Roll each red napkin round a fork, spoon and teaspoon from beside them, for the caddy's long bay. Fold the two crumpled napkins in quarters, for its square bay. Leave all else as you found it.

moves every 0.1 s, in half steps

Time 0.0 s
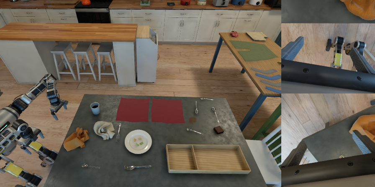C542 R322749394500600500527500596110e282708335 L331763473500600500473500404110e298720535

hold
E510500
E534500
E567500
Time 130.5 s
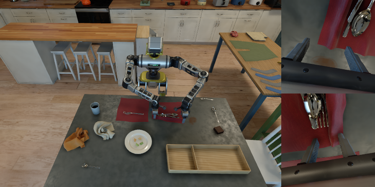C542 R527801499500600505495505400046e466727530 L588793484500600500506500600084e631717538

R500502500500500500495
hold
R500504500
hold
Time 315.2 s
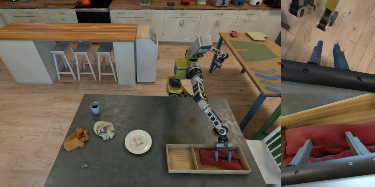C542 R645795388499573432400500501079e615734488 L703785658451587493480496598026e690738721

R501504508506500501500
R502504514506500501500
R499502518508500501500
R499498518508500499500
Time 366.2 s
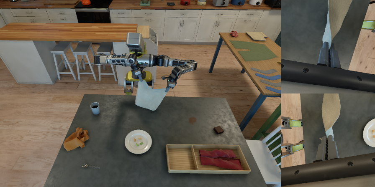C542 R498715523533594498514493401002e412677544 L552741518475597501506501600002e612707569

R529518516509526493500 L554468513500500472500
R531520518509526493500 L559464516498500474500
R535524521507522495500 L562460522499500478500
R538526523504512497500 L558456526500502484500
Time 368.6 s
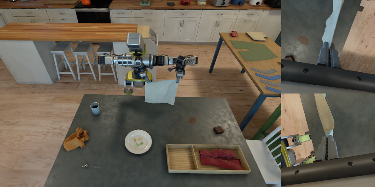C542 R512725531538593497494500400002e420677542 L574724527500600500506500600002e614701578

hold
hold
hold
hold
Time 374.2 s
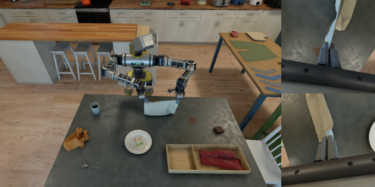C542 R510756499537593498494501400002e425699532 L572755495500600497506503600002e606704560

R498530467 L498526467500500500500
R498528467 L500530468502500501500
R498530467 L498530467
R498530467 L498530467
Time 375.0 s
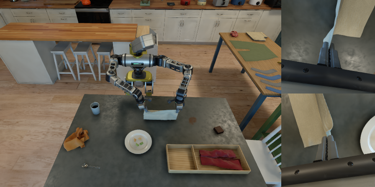C542 R509768485537593498494501400002e433710531 L572767481500600500506500600002e597707547

R499516481 L499516481
R500508491
hold
L500500500
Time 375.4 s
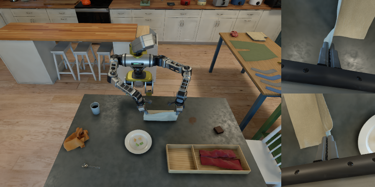C542 R509771481537593498494500400002e435712531 L571770477500600500506500600002e595708545

L500500500
hold
hold
hold
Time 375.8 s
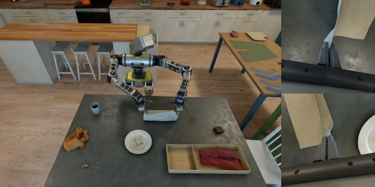C542 R509771481537593498494500400002e435712531 L571770477500600500506500600002e595708545

hold
hold
R500502504498500499500 L502502505498500499500
R499504511494500499500 L500504512496500500500
R499506518491500500500 L500506521491500500500
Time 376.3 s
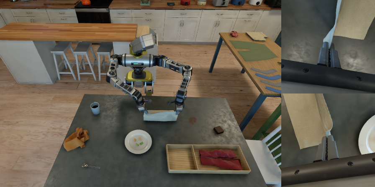C542 R509772483538593495494497400002e433711531 L571771479500600497506503600002e596708547

R501508523490500501500 L501506526488500500500
R501512523488500500500e478482502 L501510528487500502500
R501514523488500500500 L501512528487498502500
R499512522488500500500 L501512528488498500500e526502535
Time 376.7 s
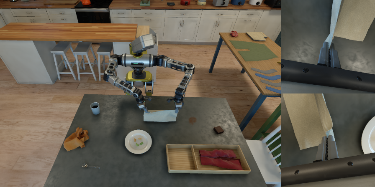C542 R509775488537592487494488401002e428708531 L572773486499599488505512599002e603710555

R499514522488500500500 L501514526488500500500e523500533
R499514522486500501500 L500514525488500500500
R501516523487500502500 L500514525488500500500
R499514522488500500500 L501516526487500502500
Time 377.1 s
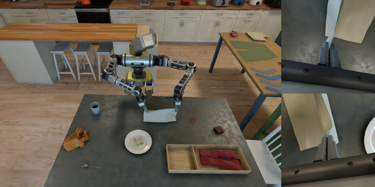C542 R509778493537590478494479403002e426704531 L572776491499598479505521598002e608710563

R500516521488500500500 L502518524487500502500
R500518521488500500500 L501520523488500500500
R500520521488500500500 L499520522488500500500
R500520521490500501500 L499520522490500501500
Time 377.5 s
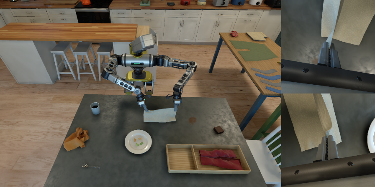C542 R509782498537588470494470405002e426702532 L572780496498595470504530595002e612713570

R501520519490500501500 L502522522490500501500
R499520518488500500500 L502522522488500500500
R499522518488500500500 L500522521488500500500
R499522518487500502500 L501522519488500500500
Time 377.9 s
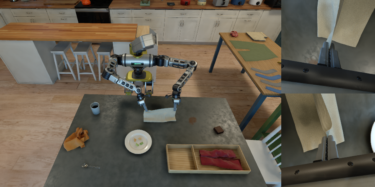C542 R509786502536585463495462408002e427703532 L572785501498592462504538592002e615715577

R499522518487500502500 L501522519488500500500
R499520518488500500500 L500522521488500500500
R499520518488502500500 L500524521488500500500
R500520516487502502500 L502524517486500501500
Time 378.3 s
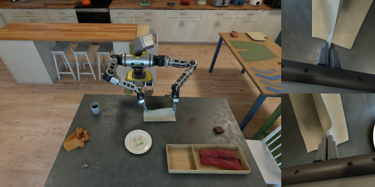C542 R509791506535582455494453412002e428707531 L572790505498589454504546589002e616716582

R500520516487500502500e508520498 L500522516487500502500
R500516512488500500500e510516499 L499518513490500501500
R500512509493500501500 L500514509493500501500
L502508505496500500500
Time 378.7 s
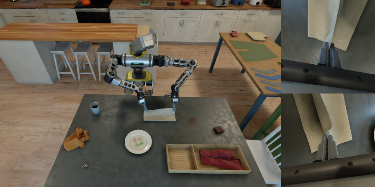C542 R509794508535579449495448415002e430711531 L572794508497585448503552585002e617717586

R500500500498500499500
hold
hold
R499502502497500501500 L500502500498500499500
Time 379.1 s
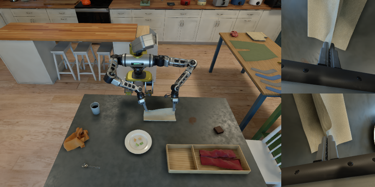C542 R509794508535578448495447415002e429712531 L572794508497585447503553585002e617717586

R499504502495500502500 L499504502496500500500
R500508504493500501500 L500506504493500501500
R499510506490500501500 L502508505490500501500
R499510506490500501500 L500510504488500500500
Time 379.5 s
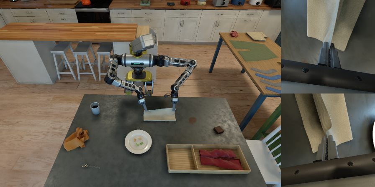C542 R509796509535576445495442418002e430714530 L572795509497582443503557582002e617717587

R501510507490500501500 L500510504488500500500
R501510507490500501500 L500508504488500500500
R499508506490500501500 L500508504490500501500
R500506504492500502500 L500508504493500501500
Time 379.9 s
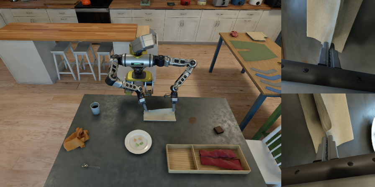C542 R509798510534572439496437423002e432718531 L572797510496577436503564577002e617718589

R501504503493502501500 L500506504496500500500
R499502502
R499502502500500500500
hold
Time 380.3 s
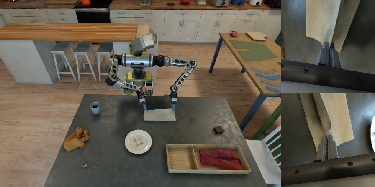C542 R509798511533570437496434425002e433719531 L572798510496576435503565576002e617718589

hold
R500498500500500500515 L500500500498500499515
hold
R500500500
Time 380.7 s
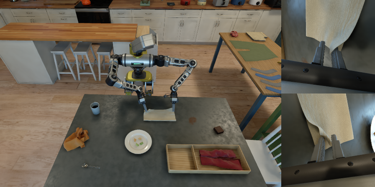C542 R509798511533570437496434425017e433719531 L572798510497576435503566575017e617718589

L500500500
hold
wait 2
R498500503 L502500505
R497500510 L503500511
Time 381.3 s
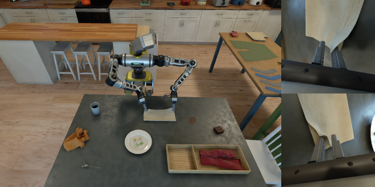C542 R509798511533570437496434425017e433719531 L572798511497576435503566575017e617718589

R493498517 L503500515499502502500
R491498520 L503500520
R488498521503500499500 L503498523502500501500
R487498523 L504496521503500499500
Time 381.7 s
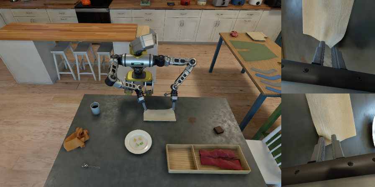C542 R506798516534571438495435424017e431719531 L573798515496576435503565576017e618717594

R488494521504500500500e496490500 L505496519505500498500
R488494521506500501500e496488500 L504496521507500499500
R488492521507500499500e487490499 L505492519507500499500
R488490518508500498500e484488500 L504490518507500499500
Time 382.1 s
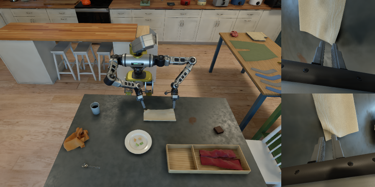C542 R504796520534573441495438421017e429718531 L574797519496579438503562578017e618716598

R489486515510500499500 L503486515509500500500
R493482512512500500500 L502482513510500499500
R494480510509500500500 L501480510510500499500
R494480510509500500500 L500478509509500500500
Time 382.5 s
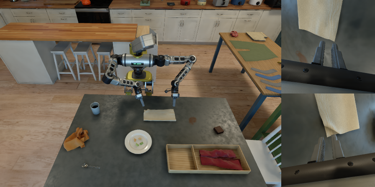C542 R502792524534577447495445417017e426713531 L574792522497583445504556583017e618715602

R493480508509500500500 L502478508509500500500
R494480506507500499500 L502480508507500499500
R496482507505500498500 L501484507505500498500e500502509
R498486503504500500500 L500488504504500500500e501504507
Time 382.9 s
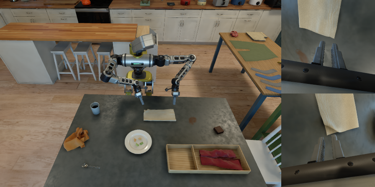C542 R501788525535580451495450414017e423709531 L575788524497586449504551586017e618714604

Le501502503
hold
hold
R483494502503502499500 L494492494502492501528
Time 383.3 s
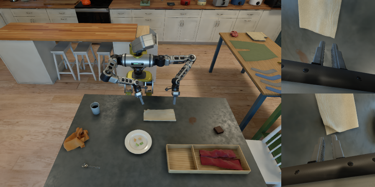C542 R501788525534581452495450413017e423708531 L575788524497586450503550586018e618714605

R463486500504504500500 L484484487505484503500
R451480498504508500500e455474511 L471478479506478506500
R446480498506510501500e453470515 L464478475508472507500
R447480496509510500500e451470518 L461480476510468508500
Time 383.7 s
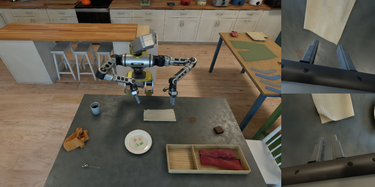C542 R491784525532582453490453412017e413703534 L569784520501588453488546588045e618716594

R450482495509510500500e457472520 L457484478509466509500
R457484494508510502500e462476518 L456488480509468509500
R460486494508510502500e464480519 L458492481510468508500
R463486493509512500500 L455494482510468508500
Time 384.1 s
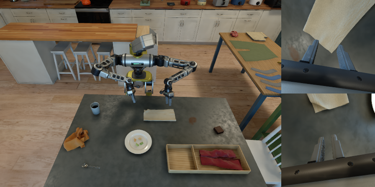C542 R480780524527586456483460410017e404698538 L558781515507592462460538584045e615717577

R464488491509512500500 L453494481509468509500e471494424
R466488490508510502500 L455496482509468509500
R468488491508510502500 L454498484509468509500
R468490491511512501500 L453500485510468508500
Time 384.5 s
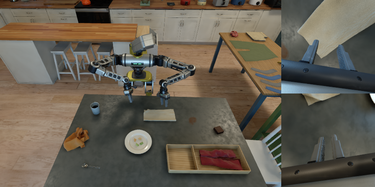C542 R473777522523589460475466409017e397694542 L548780512509595471439529574045e608716561

R469490490509512500500 L453500485510468508500
R471490491509510500500 L452500483509468509500
R471490491508510502500 L452502483509468509500
R471490491508512502500 L451504484509468509500
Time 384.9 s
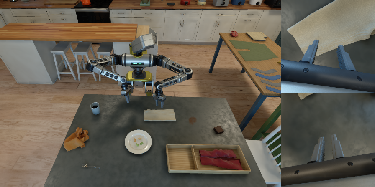C542 R466775520519591464468472410017e392692546 L537780508509597480421519558045e599717549

R473490492509512500500e489484516 L453506485510468508500
R474492490509512500500e487486516 L451506484510468508500e458502460
R474492490511510501500 L450508486509468509500
R474492490511512501500 L450510486509468509500
